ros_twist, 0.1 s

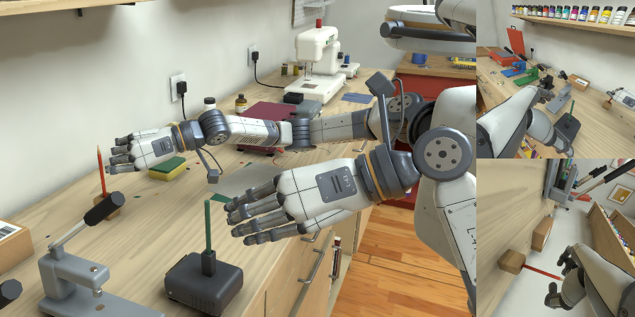R 643 -373 1029, 70 -63 -33, 69 72 7, 22, tips 16 21 106, 16 73 108, 7 43 74, -10 40 66, -21 39 59. L 467 28 1114, 20 -73 -66, -98 -18 -10, 96, tips 15 12 123, 21 -106 124, 4 -106 125, -13 -107 122, -28 -104 102. Camera 682 493 1407, -31 -86 -40, -94 34 0

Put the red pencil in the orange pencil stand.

right_twist: {linear: {x: -0.153, y: 0.014, z: 0.099}, angular: {x: 0.00, y: 0.00, z: 0.00}}
right_gripper: {position: 0.023}
right_thumb: {thumb_x: 0.000, thumb_y: 0.000, thumb_z: 0.000}
right_index: {index_x: 0.000, index_y: 0.000, index_z: 0.000}
right_middle: {middle_x: 0.000, middle_y: 0.000, middle_z: 0.000}
right_ring: {ring_x: 0.000, ring_y: 0.000, ring_z: 0.000}
right_little: {little_x: 0.000, little_y: 0.000, little_z: 0.000}
left_twist: {linear: {x: 0.000, y: 0.000, z: 0.000}, angular: {x: 0.00, y: 0.00, z: 0.00}}
left_gripper: {position: 0.096}
left_thumb: {thumb_x: 0.000, thumb_y: 0.000, thumb_z: 0.000}
left_index: {index_x: 0.000, index_y: 0.000, index_z: 0.000}
left_middle: {middle_x: 0.000, middle_y: 0.000, middle_z: 0.000}
left_ring: {ring_x: 0.000, ring_y: 0.000, ring_z: 0.000}
left_little: {little_x: 0.000, little_y: 0.000, little_z: 0.000}
